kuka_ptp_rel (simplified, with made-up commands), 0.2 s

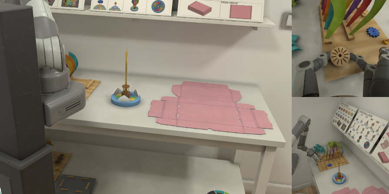R joints -50 51 30 129 -129 79 -129, 327 392 31, 72 6 -69, 11 -99 3, 53, tips 0 -41 175, 30 117 163, 0 36 177, -30 117 163. Torso joints 780. Base. Camera -609 -752 666, 80 45 -41, 51 -86 5

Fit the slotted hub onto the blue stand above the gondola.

GRIP(38.4)
SET_thumb({thumb_x 0.0, thumb_y -2.3, thumb_z 1.4})
SET_index({index_x 0.0, index_y -4.4, index_z 3.6})
SET_middle({middle_x 0.0, middle_y 5.8, middle_z 1.9})
SET_ring({ring_x 0.0, ring_y -4.5, ring_z 3.7})
